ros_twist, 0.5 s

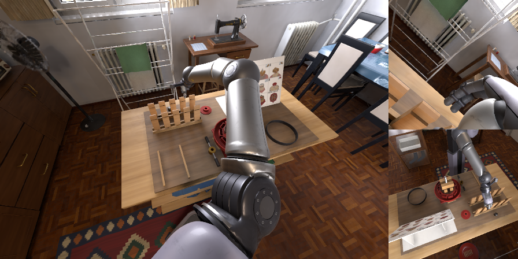R 590 -472 178, 4 4 -100, 83 -56 1, 31, tips 12 17 104, 20 61 106, 5 61 105, -8 34 55. Base. Head -46 53. Camera 103 -56 684, 42 -43 -80, -72 -70 0

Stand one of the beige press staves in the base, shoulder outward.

twist: {linear: {x: 0.012, y: 0.004, z: -0.011}, angular: {x: 0.01, y: 0.00, z: 0.09}}
gripper: {position: 0.032}
thumb: {thumb_x: 0.000, thumb_y: 0.000, thumb_z: 0.000}
index: {index_x: 0.000, index_y: 0.000, index_z: 0.000}
middle: {middle_x: 0.000, middle_y: 0.000, middle_z: 0.000}
ring: {ring_x: 0.000, ring_y: 0.000, ring_z: 0.000}
cmd_vel: {linear: {x: 0.000, y: 0.000}, angular: {z: 0.000}}
head: {pan: 0.00, tilt: 0.00}
